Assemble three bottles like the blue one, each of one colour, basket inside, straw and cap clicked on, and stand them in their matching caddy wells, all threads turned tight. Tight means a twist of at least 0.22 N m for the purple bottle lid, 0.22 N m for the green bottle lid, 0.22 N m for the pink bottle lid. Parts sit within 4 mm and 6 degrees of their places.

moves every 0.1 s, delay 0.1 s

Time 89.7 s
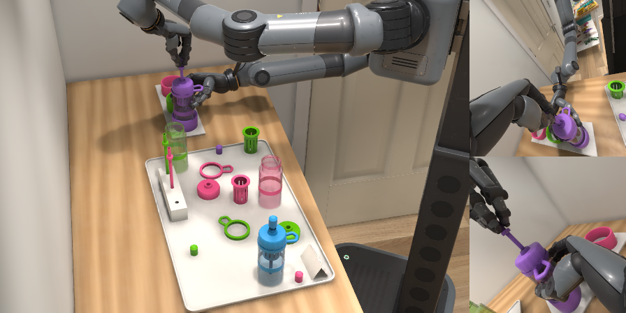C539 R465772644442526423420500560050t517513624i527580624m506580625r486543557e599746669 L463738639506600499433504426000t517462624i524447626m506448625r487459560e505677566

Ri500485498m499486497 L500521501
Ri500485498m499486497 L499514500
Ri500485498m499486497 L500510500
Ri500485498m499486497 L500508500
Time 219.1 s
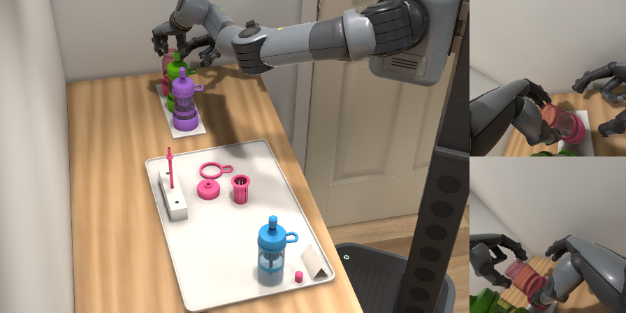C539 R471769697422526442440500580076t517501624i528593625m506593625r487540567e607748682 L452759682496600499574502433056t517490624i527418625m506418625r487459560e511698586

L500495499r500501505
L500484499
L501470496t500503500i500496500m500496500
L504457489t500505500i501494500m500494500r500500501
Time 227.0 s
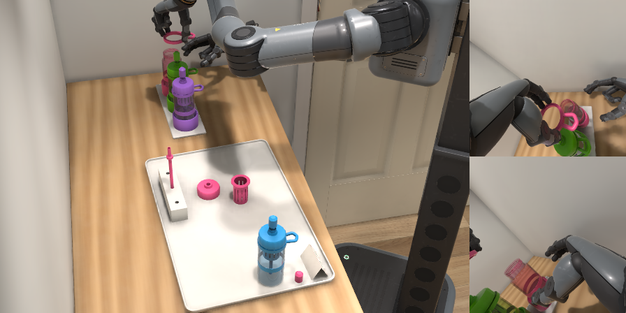C539 R471769697422526443441500580076t517501624i528593625m506593625r487540567e607748682 L455735673501600499581499441054t516490623i527420625m506419624r487458557e506689570

L490536526e508511535
L494531512
L497521502
hold
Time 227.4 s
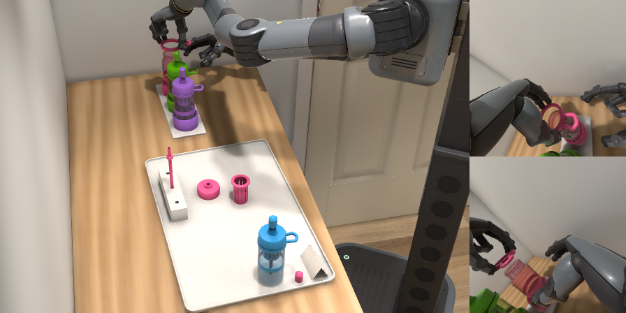C539 R471769698422526443441500580076t517501624i528593625m506593625r487540567e607748682 L452749683500600499582499442054t516490623i527420625m506419624r487458557e509693586

L499502499
hold
hold
hold
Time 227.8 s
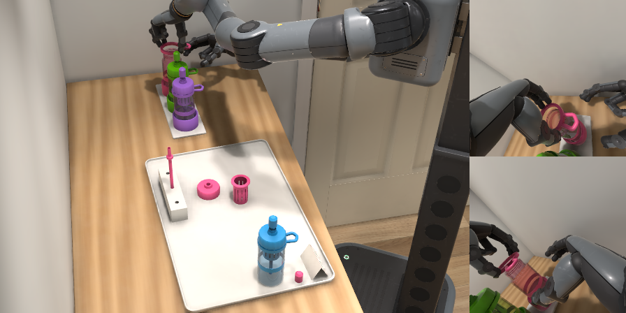C539 R471769697422526442440500580076t517501624i528593625m506593625r487540567e607748682 L452750683500600500582500442054t516490623i527420625m506419624r487458557e510694586

hold
L500500498
hold
hold
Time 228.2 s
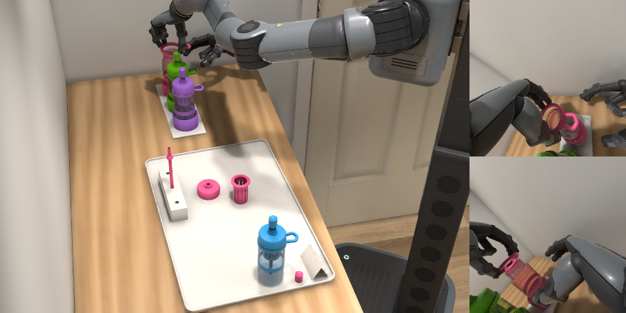C539 R471769697422526442440500580076t517501624i528593625m506593625r487540567e607748682 L452750682500600500582500442054t516490623i527420625m506419624r487458557e510694586

hold
L501500501498500501500
L502500503494500504500
L503500505492500506500
L504500506491500507500
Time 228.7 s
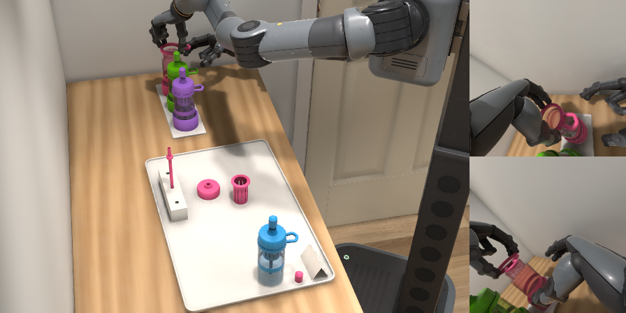C539 R471769697422526442440500580076t517501624i528593625m506593625r487540567e607748682 L452750682497600496582500442054t516490623i527420625m506419624r487458557e510694587

L503501504492499506500
L502501503494499505500
L501503501497500503500
L500505500
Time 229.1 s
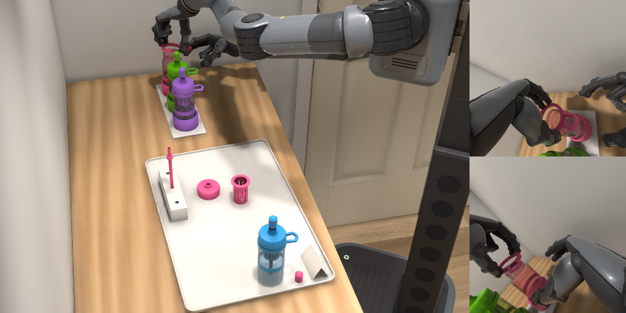C539 R471769697422525443440500580076t517501624i528593625m506593625r487540567e607748682 L453751684489598485582501443054t516490623i527420625m506419624r487458557e512693593

L499505499
L498503498
L498502497
L498502496502500498500
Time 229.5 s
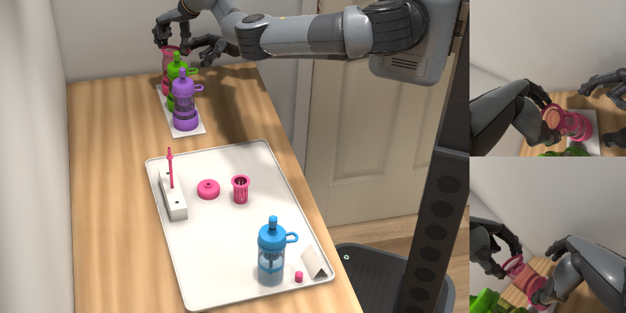C539 R471769697422526442440500580076t517501624i528593625m506593625r487540567e607748682 L452753684488598484582501443054t516490623i527420625m506419624r487458557e512694594

L498503496505500496500
L498504497508500495500
L499504498509500494500
L499504499509500493500
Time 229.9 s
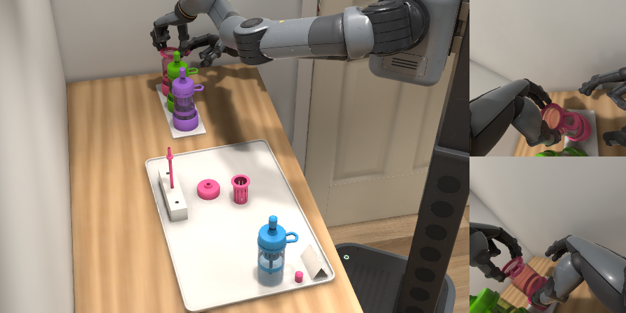C539 R471769697422526442440500580076t517501624i528593625m506593625r487540567e607748682 L451754683492599491582501443054t516490623i527420625m506419624r487458557e511695590

L500504499507500495500
L500505500504500497500
L500505500
L501506500
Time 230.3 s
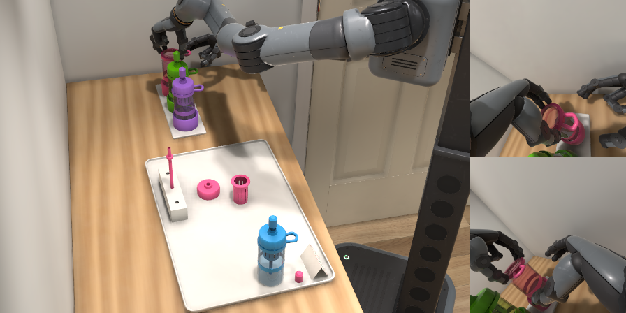C539 R471769697422526442440500580076t517501624i528593625m506593625r487540567e607748682 L451756683500600501582501443054t516490623i527420625m506419624r487458557e511698587

L501505500
L500505500
L500504500
hold
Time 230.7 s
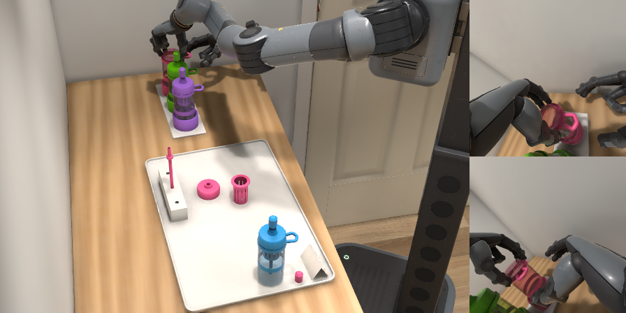C539 R471769697422526442440500580076t517501624i528593625m506593625r487540567e607748682 L451758683500600501582500443054t516490623i527420625m506419624r487458557e512699587

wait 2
Lt501495500i500502500m500502500
Lt500499500i500501500m500501500
Lt500501500i500499500m500499500
Lt500502500i500498500m500498500
Lt500502500i500497500m500497500
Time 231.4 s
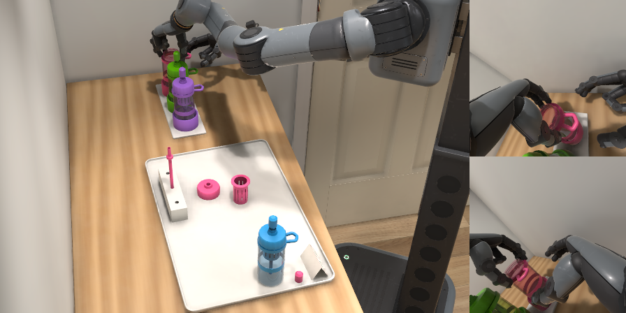C539 R471769697422525442440500580076t517501624i528593625m506593625r487540567e607748682 L452759683500600501582501443057t516492623i527419625m506418624r487458557e512699587

Lt500503500i500497500m500497500
Lt500504500i501494500m500495500r500501504
Lt501501500r500501505
Lr500501505
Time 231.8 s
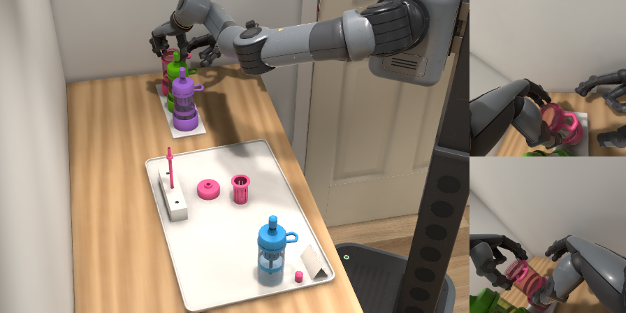C539 R471769697422526442440500580076t517501624i528593625m506593625r487540567e607748682 L452759683500600501582500443065t516495623i527414625m506414624r487459559e512699587

Lr500500506
L500494500r500500505
L500483500r500500504e496490496
L501469497t500495500i500504500m500504500e493484489
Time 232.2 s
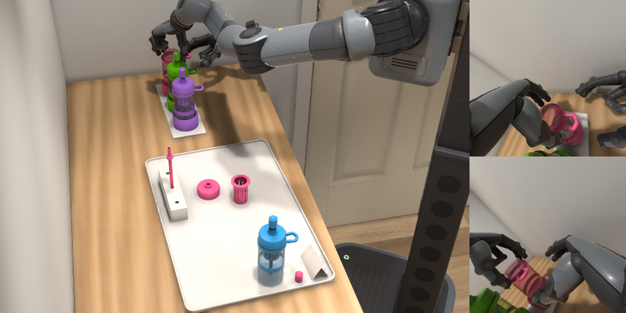C539 R471769697422526442440500580076t517501624i528593625m506593625r487540567e607748682 L452757683500600501582500443066t517495623i527412625m506412624r487459565e512699587

L504457491500502500500e489480483
L508452481500505500500m500504500
L513455468500508500500t500497500i500500499m500501500
L518464456500511500500t500493500i500502500m500503500r500500498
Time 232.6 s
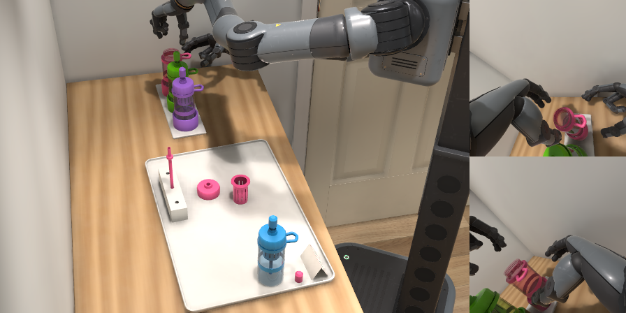C539 R471769698422525442440500580076t517501624i528593625m506593625r487540567e607748682 L454739678500600501579501439058t517490623i527416625m506416625r487459566e508691579

L522476447499513499500t500499500i500501500m500501500r500501500
L524489443499514499500t500501500r500500501e507489434
L525498442499514499500m500499500
L525504442499515499500
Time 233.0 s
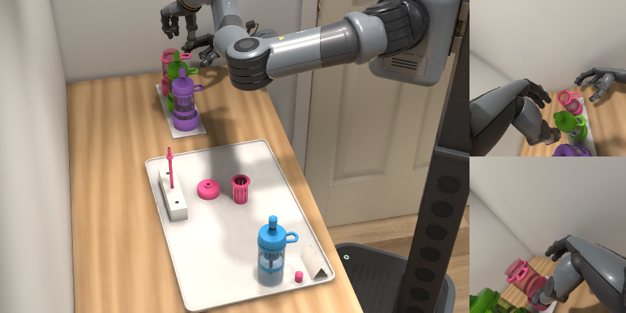C539 R471769697422525442440500580076t517501624i528593625m506593625r487540567e607748682 L464731655499600501566501425055t517488623i527417625m506418625r487460567e507686553

L525508442500515499500
L524512442500515499500
L524514443499515499500
L524517444499514500500
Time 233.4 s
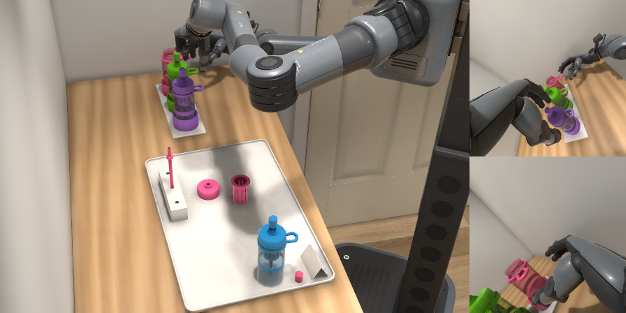C539 R471769697422525442440500580076t517501624i528593625m506593625r487540567e607748682 L474734631499600501548501412056t517489623i527417625m506417625r487459567e518681528

L524519445499514500500
L524521445499514499500
L523522445500514499500
L522524446500514499500
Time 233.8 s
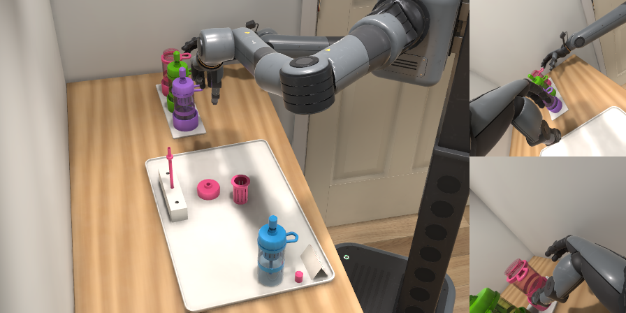C539 R471769697422525442440500580076t517501624i528593625m506593625r487540567e607748682 L485742607499600500529500404056t517489623i527417625m506417625r487459567e533671511

L522526446499513499500
L522528447499513500500
L522529447500513500500
L520529450500513500500
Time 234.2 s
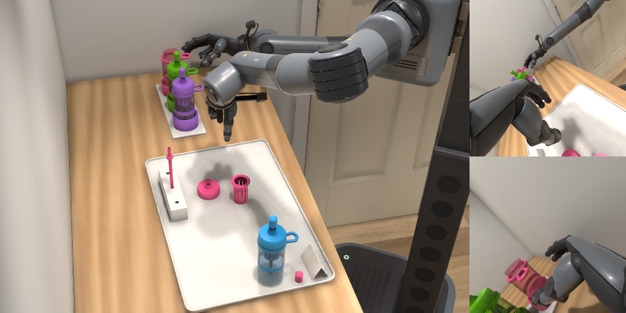C539 R471769697422525442440500580076t517501624i528593625m506593625r487540567e607748682 L494753584499600500509500400056t517489623i527417625m506417625r487459567e545661505

L519530453499512499500
L515529462499509499500
L510524474500506500500
L505516486500504500500
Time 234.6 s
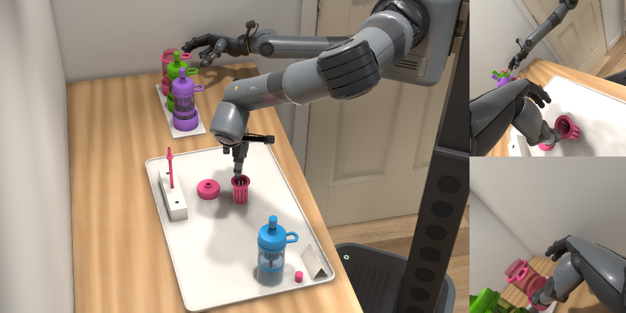C539 R471769697422526442440500580076t517501624i528593625m506593625r487540567e607748682 L501766567499600500494500400056t517489623i527417625m506417625r487459567e549658504

L503507495
hold
hold
hold
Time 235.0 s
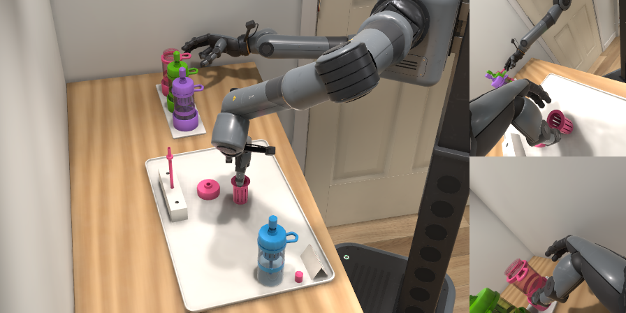C539 R471769697422526443440500580076t517501624i528593625m506593625r487540567e607748682 L503768564499600500492500400056t517489623i527417625m506417625r487459567e549659504

L499509499499500500500
L499517499
L499520499
L500517500
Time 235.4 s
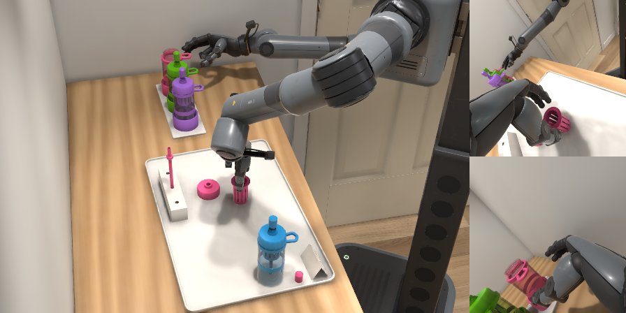C539 R471769697422526443440500580076t517501624i528593625m506593625r487540567e607748682 L502773564499600499492499400056t517489623i527417625m506417625r487459567e547662504

L500510500
hold
hold
L501500500t500497500i500503500m500503500
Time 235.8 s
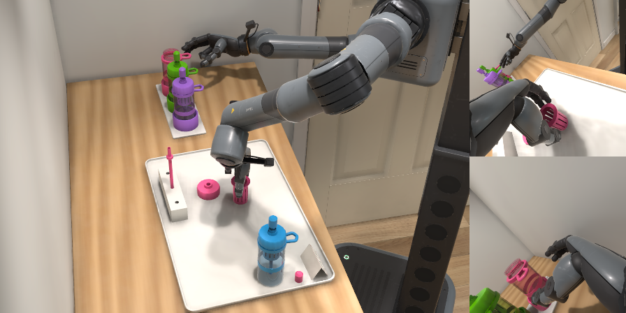C539 R471769697422526442440500580076t517501624i528593625m506593625r487540567e607748682 L502777564499600499492499400056t517489623i527417625m506417625r487459567e546665504

Lt500494500i500505500m500505500
Lm500505500
Lt500495500i500505500m500505500
Lt500496500i500505500m500505500
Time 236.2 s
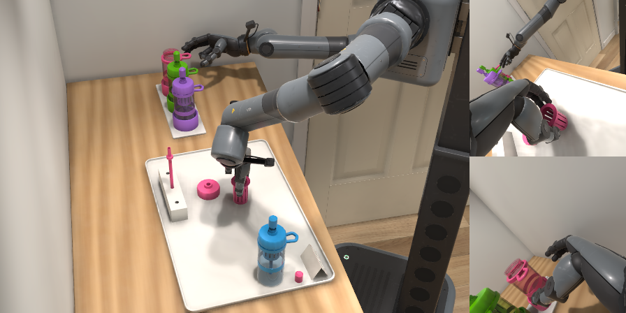C539 R471769697422526442440500580076t517501624i528593625m506593625r487540567e607748682 L502777564499600499492499400046t517484623i526421625m506422625r487459567e546665504

Li500505500m500505500
Lt500497500i500505500m500505500
Lt500497500i499505500m500505500
Lt500496500i499505500m500505500
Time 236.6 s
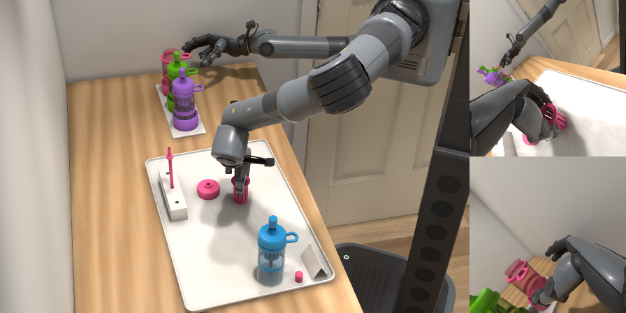C539 R471769697422526442440500580076t517501624i528593625m506593625r487540567e607748682 L502777564499600499492499400037t517481623i526427625m506428625r487459567e546665504

Lt500496500i499505500m500505500
Lt500501500i500501500m500505500
Lt500497499i500502499m500501499r500500499
Lt500495499i500502499r500500497
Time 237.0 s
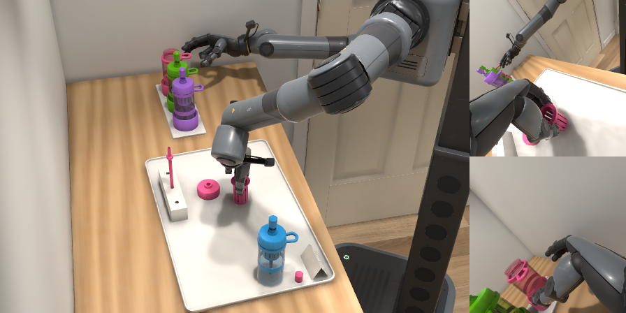C539 R471769697422526442440500580076t517501624i528593625m506593625r487540567e607748682 L502777564499600499492499400033t517481624i526430625m506432625r487459567e546665504

Lt500493499i500503499m500501499
Lr500500497
Lt501495500r500500497
Lr500500497
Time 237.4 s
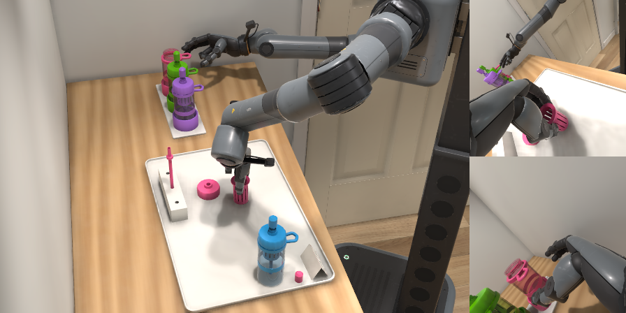C539 R471769697422526442440500580076t517501624i528593625m506593625r487540567e607748682 L502777564499600499492499400032t517479623i526430624m506431624r487459564e546665504

L500498500
L499490501
L498480504
L495470512500498500500
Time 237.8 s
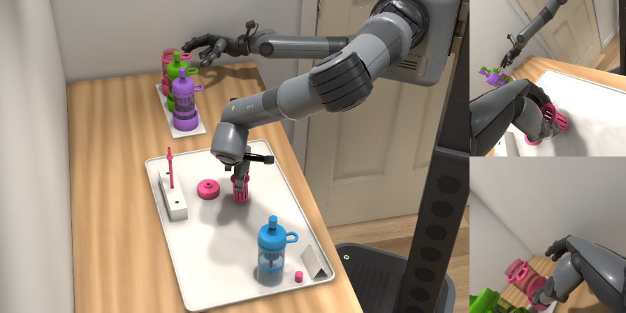C539 R471769697422526442440500580076t517501624i528593625m506593625r487540567e607748682 L502774564499600499492499400032t517479624i526430624m506431624r487459561e546664504

L491463522500496500500
L487461532500495499500
L483462539500495500500
L480465544500494500500
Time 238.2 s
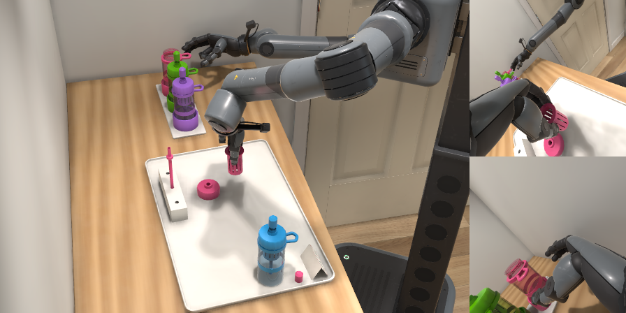C539 R471769697422525442440499580076t517501624i528593625m506593625r487540567e607748682 L498758575500600499497499400032t517479624i526430624m506431624r487459561e548659504

L480468547500493500500e482510507
L480471548500493500500e478514509
L479473549501492500500e475517512
L479476549501492500500e473519515
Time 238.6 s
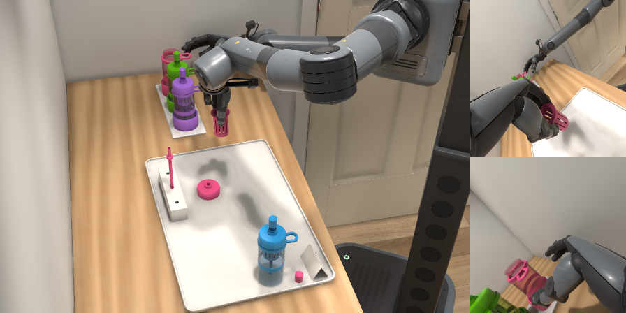C539 R471769697422526443440500580076t517501624i528593625m506593625r487540567e607747682 L489745595500600498507498400032t517479624i526430624m506431624r487459561e541663507

L478476550501492500500e470518520
L478478551500492500500
L478479551500492501500
L478481552501492501500
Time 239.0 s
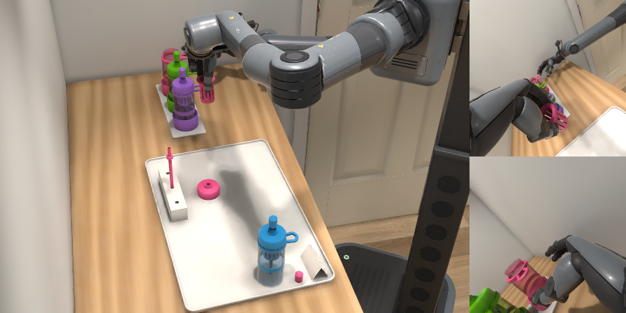C539 R471769697422526443440500580076t517501624i528593625m506593625r487540567e607747682 L479735617501600499519499402032t517479624i526430624m506431624r487459561e528671516

L478482552501492501500
L478484552500493500500
L478486553500492500500
L477488553501492501500e478503549
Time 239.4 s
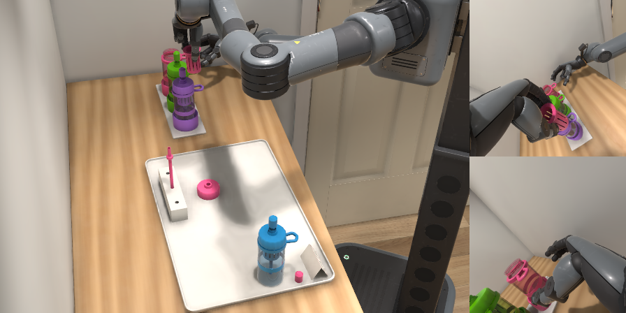C539 R471769697422526443441500580076t517501624i528593625m506593625r487540567e607747682 L470727639501600499530499404032t517479624i526430624m506431624r487459561e514677533

L477490554501492501500
L477494554500492501500
L477498554500492500500
L476506553501492501500
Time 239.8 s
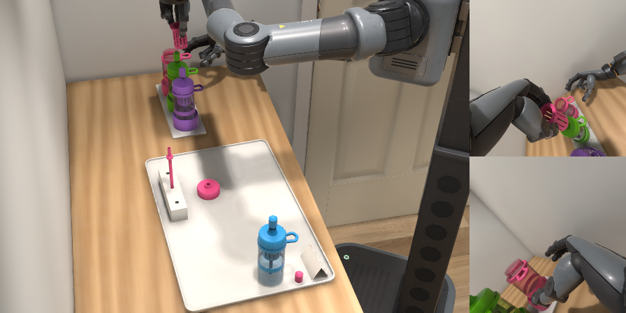C539 R471769697422526443441500580076t517501624i528593625m506593625r487540567e607748682 L460724663501600499541499409032t517479624i526430624m506431624r487459561e506679556

L478515549501493501500
L484526536501494501500
L489533522500496501500
L494533509
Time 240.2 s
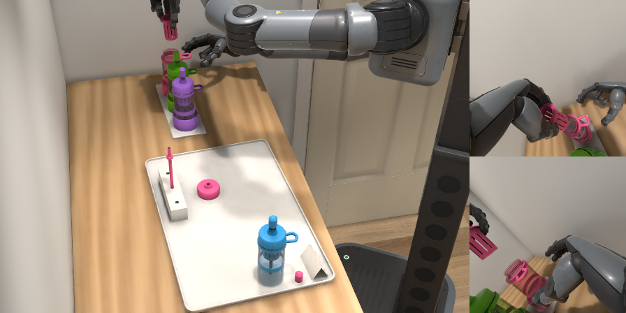C539 R471769698422526443441500580076t517501624i528593625m506593625r487540567e607748682 L452731682500600499549499413032t517479624i526430624m506431624r487459561e506682580

L498526501e502509506
L499515498
hold
hold
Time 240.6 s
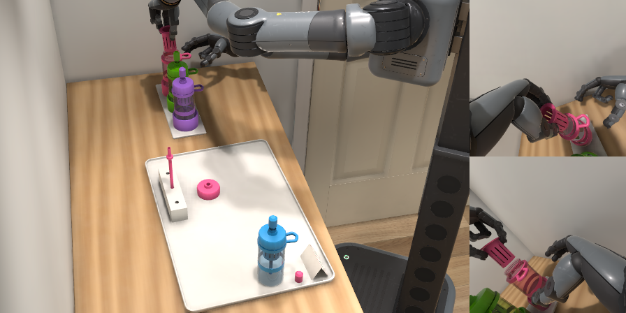C539 R471769697422526443440500580076t517501624i528593625m506593625r487540567e607748682 L450740683500600499550499413032t517479624i526430624m506431624r487459561e508685585

hold
L501501499
L501503499
L501504499
L501505499
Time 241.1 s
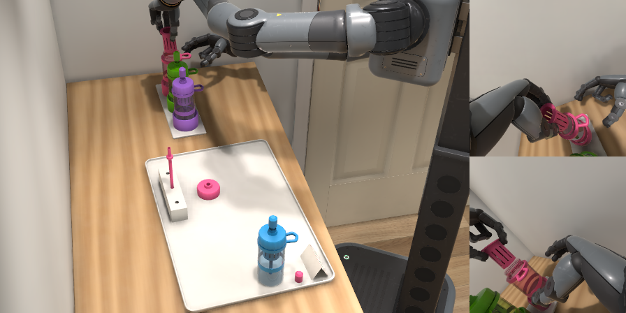C539 R471769697422526442440500580076t517501624i528593625m506593625r487540567e607748682 L451740683500600499550499413032t517479624i526430624m506431624r487459561e508686584

L501505499
L501505500
L500505500
L500505500
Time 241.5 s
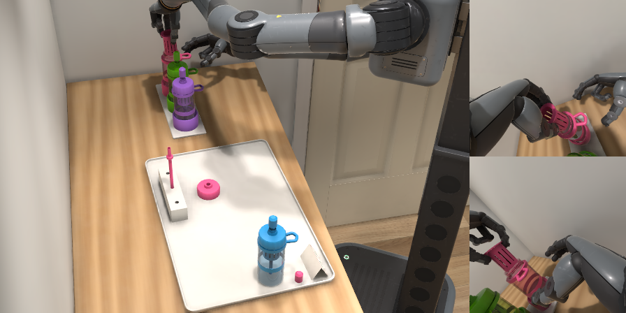C539 R471769697422526442440500580076t517501624i528593625m506593625r487540567e607748682 L451743683500600499550499413032t517479624i526430624m506431624r487459561e508687584

L500505500
L501504500
L501503500
hold
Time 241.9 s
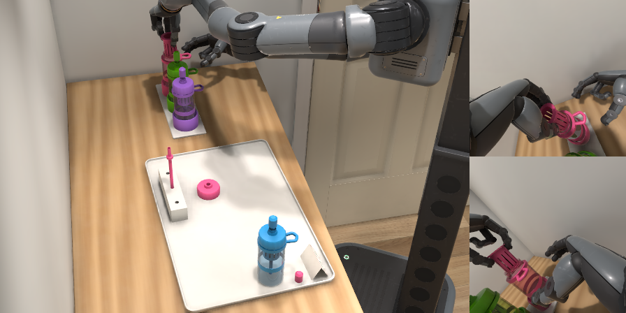C539 R471769697422526442440500580076t517501624i528593625m506593625r487540567e607748682 L451745683500600499550499413032t517479624i526430624m506431624r487459561e508688585

hold
L500500500
hold
L500501500t500498500i500501500m500501500
L501503500t499500500i500501500m500501500
L502505500501500500500t500501500i500499500m500499500
L502506501t500502500i500498500m500498500
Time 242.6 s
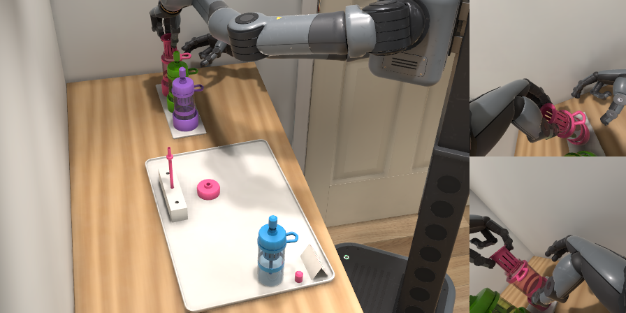C539 R471769697422526442440500580076t517501624i528593625m506593625r487540567e607748682 L451746683500600499550499413033t517480624i526430625m506431625r487459561e508689585

L501507500t501502500i500497500m500497500
L501510500t500503500i500497500m500497500
L500511500t500503500i500497500m500497500
L500512500t500502500i500497500m500496500r500500501
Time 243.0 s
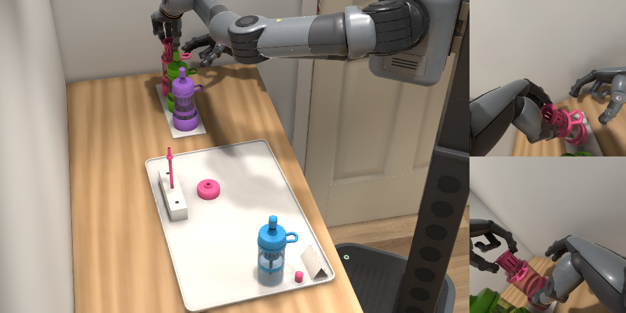C539 R471769697422526442440500580076t517501624i528593625m506593625r487540567e607748682 L452749683500600500550500413038t517482624i526427625m506428625r487459561e509690585

L500512500
L500512500t500499500
L500508500
L500504500
